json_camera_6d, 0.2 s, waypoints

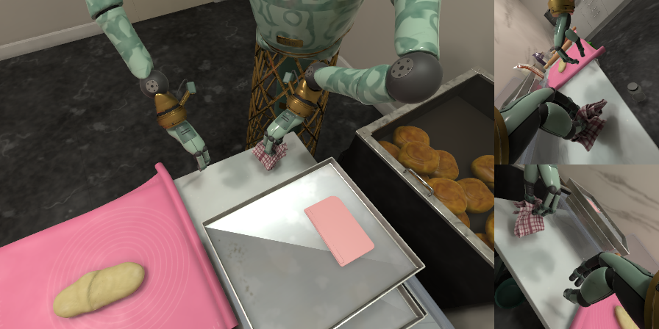R -116 -11 677, 1 54 84, 62 66 -43, 15, tips 13 26 104, 18 53 105, 3 53 105. L 70 -45 709, -1 54 84, 73 -57 38, 3, tips 13 -34 102, 18 -49 105, 3 -51 104. Camera 1355, -1 -53 -85
{"right": {"position": [-0.116, -0.011, 0.677], "rotation": [0.785, -0.528, 0.323, 0.619, 0.659, -0.428], "gripper": 0.015, "thumb": [0.013, 0.026, 0.104], "index": [0.018, 0.053, 0.105], "middle": [0.003, 0.053, 0.105]}, "left": {"position": [0.070, -0.045, 0.709], "rotation": [-0.684, -0.617, 0.390, 0.730, -0.569, 0.379], "gripper": 0.003, "thumb": [0.013, -0.034, 0.102], "index": [0.018, -0.049, 0.105], "middle": [0.003, -0.051, 0.104]}}

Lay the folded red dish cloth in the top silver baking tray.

{"right": {"position": [-0.116, -0.011, 0.677], "rotation": [0.785, -0.528, 0.323, 0.619, 0.659, -0.428], "gripper": 0.015, "thumb": [0.013, 0.025, 0.104], "index": [0.018, 0.053, 0.105], "middle": [0.003, 0.053, 0.105]}, "left": {"position": [0.070, -0.052, 0.698], "rotation": [-0.685, -0.616, 0.390, 0.729, -0.570, 0.380], "gripper": 0.000, "thumb": [0.015, -0.044, 0.099], "index": [0.017, -0.042, 0.102], "middle": [0.004, -0.047, 0.103]}}
